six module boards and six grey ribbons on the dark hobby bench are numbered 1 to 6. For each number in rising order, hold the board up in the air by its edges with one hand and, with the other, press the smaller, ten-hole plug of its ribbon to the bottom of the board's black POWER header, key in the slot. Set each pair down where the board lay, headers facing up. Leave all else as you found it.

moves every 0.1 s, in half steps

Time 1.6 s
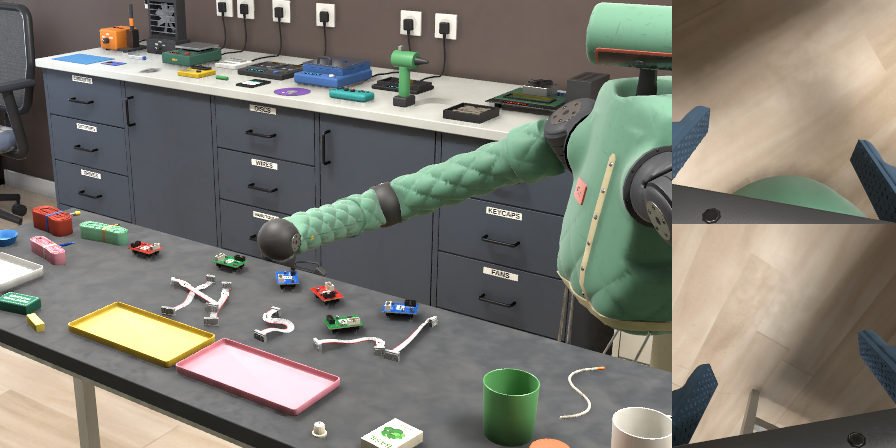C520 R468735726500600500516500401110e531696833 L568768654455589507488486598110e703751599

hold
R502496499
hold
L502498499
R503494501
L503498501
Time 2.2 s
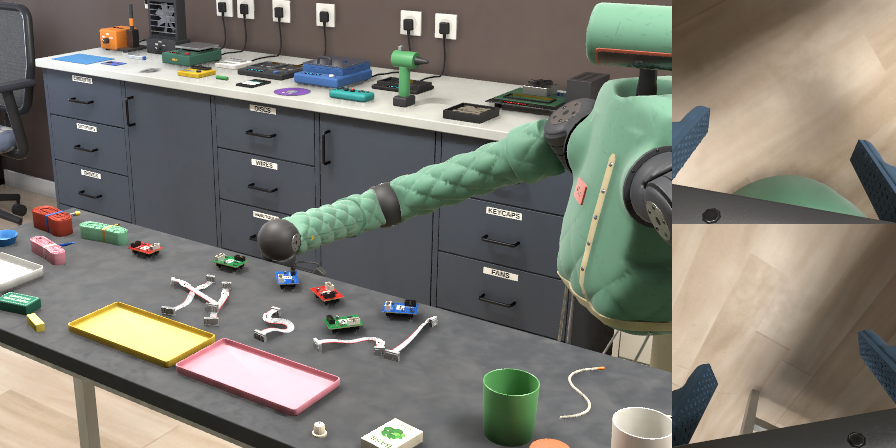C520 R469734726500600500516500401110e531696833 L568768653455589507488486598110e703751599

R502494499
hold
hold
L500496500
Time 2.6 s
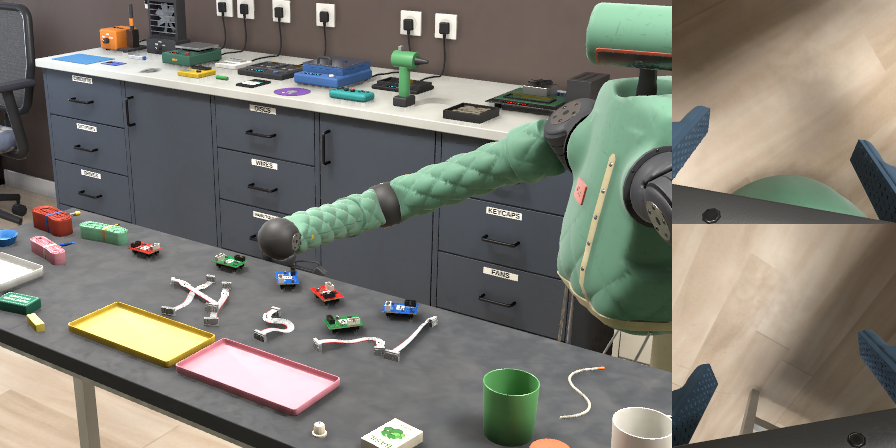C520 R469734726500600500516500401110e531696833 L568768654455589507488486598110e703751599

R502494499 L500492500
R502486499e499488498 L502486499e496492501
R501476502e499478498 L502480499e498480501
R501468502e501472497 L502472499e496470501
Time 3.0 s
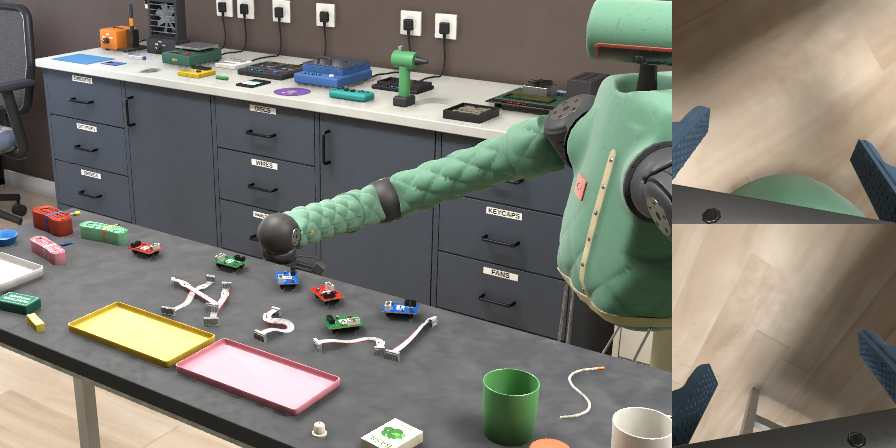C520 R469731726500600500516500401110e531693833 L568765653455589507488486598110e703749599

R502464499e499468496 L501464502e496466501
R502456499e499460496 L501456502e494462502
R502452499e498458497 L502452499e493462500
R502448499e498458497 L502448499e490464500
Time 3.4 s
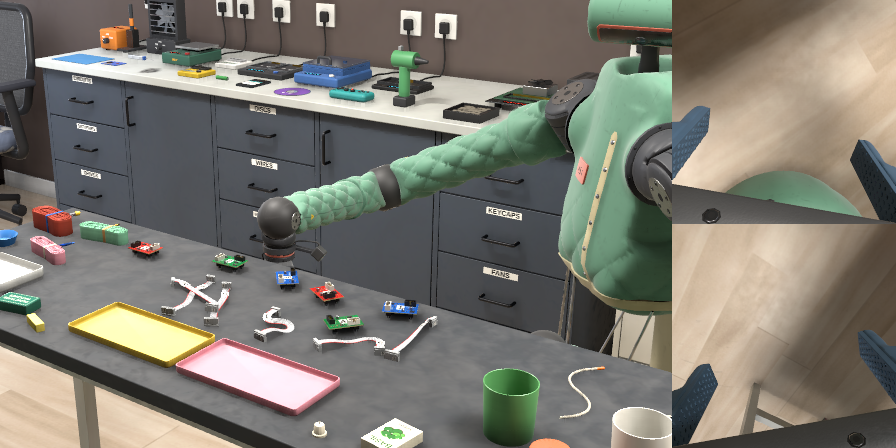C520 R469723726500600500516500401110e531685833 L568757654455589507488486598110e703740599

R502448499e498458497 L500450500e490464500
R503454501e498462497 L500456500e493464500
R501458502e499462496 L502460499e496464501
R500462500e499464496 L502462499e496462501
